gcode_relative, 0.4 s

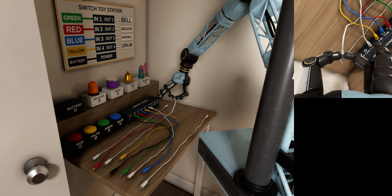R 744 129 97, 4 27 -96, 10 96 28, 3, tips 0 -16 159, 30 98 175, 0 11 161, -30 94 176. Base. Camera -346 504 528, 92 -17 -35, -18 -98 0

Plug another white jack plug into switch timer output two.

G91 G1 X-3.1 Y24.3 Z-6.4 A1.4 B-0.2 C16.3 S0.0
